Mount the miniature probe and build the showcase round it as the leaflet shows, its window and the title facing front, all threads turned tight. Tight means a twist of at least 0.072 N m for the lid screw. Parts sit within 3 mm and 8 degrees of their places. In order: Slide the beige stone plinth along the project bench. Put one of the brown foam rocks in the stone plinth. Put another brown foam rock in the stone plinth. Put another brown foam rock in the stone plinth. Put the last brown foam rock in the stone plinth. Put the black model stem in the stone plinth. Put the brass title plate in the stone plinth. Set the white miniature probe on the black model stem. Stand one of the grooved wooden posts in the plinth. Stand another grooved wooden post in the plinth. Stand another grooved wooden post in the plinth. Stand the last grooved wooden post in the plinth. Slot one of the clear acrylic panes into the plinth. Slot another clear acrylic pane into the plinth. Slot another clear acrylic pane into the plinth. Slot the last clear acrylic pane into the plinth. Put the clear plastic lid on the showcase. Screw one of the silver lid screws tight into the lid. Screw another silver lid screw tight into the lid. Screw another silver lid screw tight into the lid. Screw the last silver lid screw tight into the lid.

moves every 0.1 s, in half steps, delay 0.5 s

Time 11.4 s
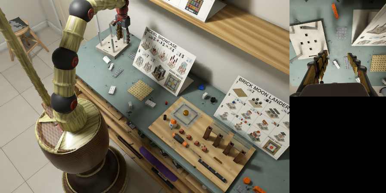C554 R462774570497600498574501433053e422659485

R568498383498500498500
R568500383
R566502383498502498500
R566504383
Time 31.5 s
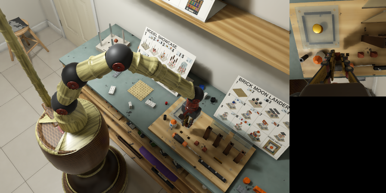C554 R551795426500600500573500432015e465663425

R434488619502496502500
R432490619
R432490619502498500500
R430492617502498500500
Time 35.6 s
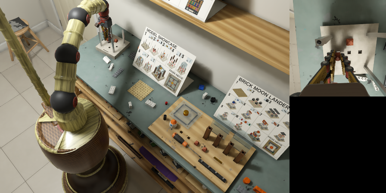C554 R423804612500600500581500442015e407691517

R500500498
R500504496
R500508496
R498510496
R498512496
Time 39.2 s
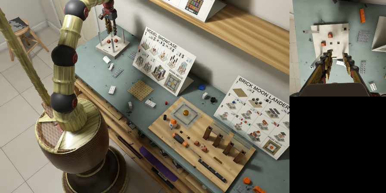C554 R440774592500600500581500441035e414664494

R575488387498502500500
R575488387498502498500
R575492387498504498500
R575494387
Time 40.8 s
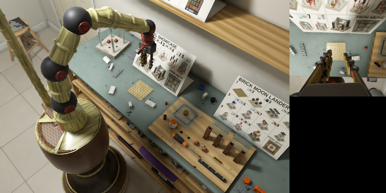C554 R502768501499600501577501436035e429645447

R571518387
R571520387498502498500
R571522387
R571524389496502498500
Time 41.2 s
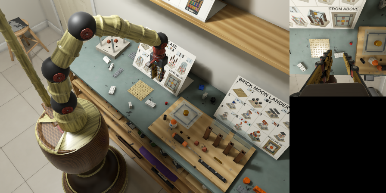C554 R517770478499600501576502435035e436646440

R569526389496504498500
R567528389
R567532389498502498500
R567534391
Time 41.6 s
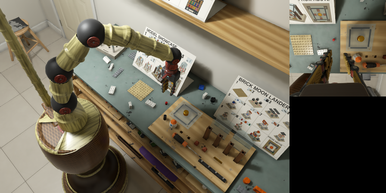C554 R531774455499600501575502434035e446650433

R565540393498502498500
R565546395
R561554401
R554558410498502498500
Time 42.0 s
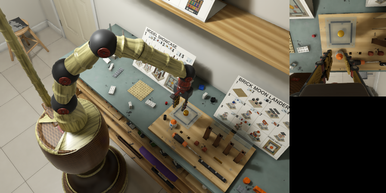C554 R546780432499600500574501433035e458657425

R537558436
R522554461
R507538482
R500520496
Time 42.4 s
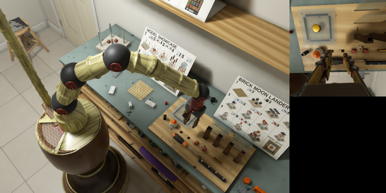C554 R560789410499600501573501432035e471669415

R498504500
hold
R498498500
hold
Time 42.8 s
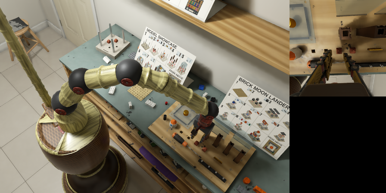C554 R567801398499600500572501431035e478678410

hold
hold
R496496502
R496496504
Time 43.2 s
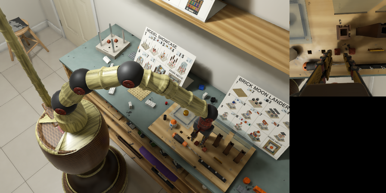C554 R567803398499600500572500431035e478678410

Re510496500
R496496502
hold
hold
R498512500
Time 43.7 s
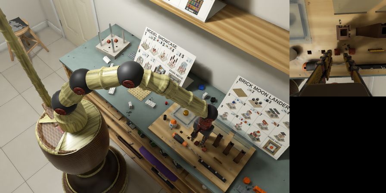C554 R567803398499600500572500431035e478678410

R498530500
R496540500
R498534500500500498478
R498520502
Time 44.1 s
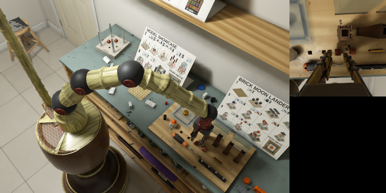C554 R567804398499600500572500431035e479677410

R498506502
hold
R496496500
hold
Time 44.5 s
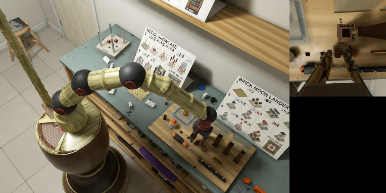C554 R567810398499600500572500431035e481681410

hold
hold
hold
hold
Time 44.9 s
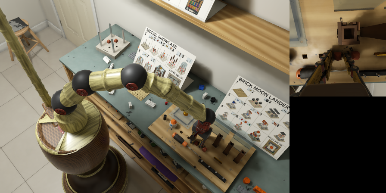C554 R567812398500600500572500431030e481682410

hold
R498478500
R496458504
R489438528
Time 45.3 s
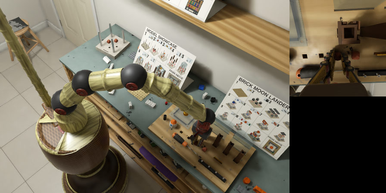C554 R567812398500600500572500431016e481682410

R473436557
R458444590500498502500
R447458610
R438470619500498500500
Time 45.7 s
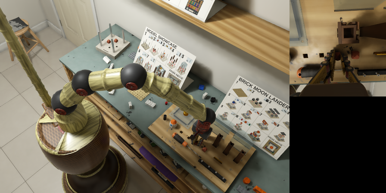C554 R567809398500600500572500431016e480680410

R434476621500498500500
R432478619
R432480619502498502500
R432484619502498502500
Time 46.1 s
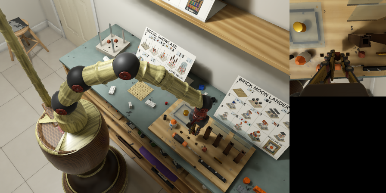C554 R560798415500600500573500432016e472670419

R430486619502496502500
R428488619
R426488619
R428490619502498500500
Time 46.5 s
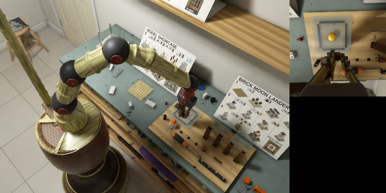C554 R547794440500600499574499433016e462661430

R428490617502496500500
R426490617
R426492617502498502500
R426494617502498502500
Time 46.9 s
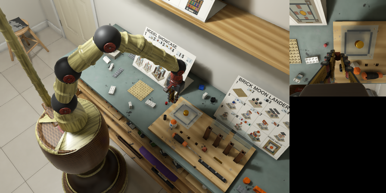C554 R533792465500600499575499434016e453657441

R426494617502496502500
R426494617
R425496615
R425496615502498500500
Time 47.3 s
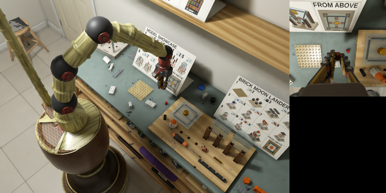C554 R518790490501600499576499435016e445655451

R427496615502496500500
R425498615502496502500
R425500613
R425500613502498502500
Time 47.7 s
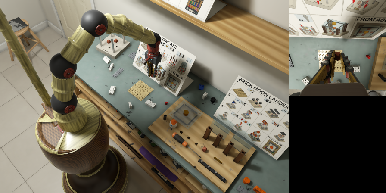C554 R503790514500600499577499437016e439655461

R423500611
R423502613504496500500
R421502612
R421504610
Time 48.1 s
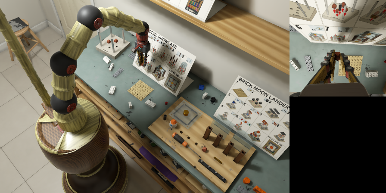C554 R487790538500600499579499438016e433658473

R419506608502498502500
R419510608
R417514606502498500500
R417520600502498500500
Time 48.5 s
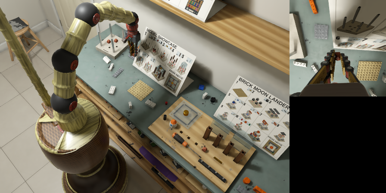C554 R471790562501600499580499440016e427663485

R420528590
R437536565
R456540540502498500500
R479532515
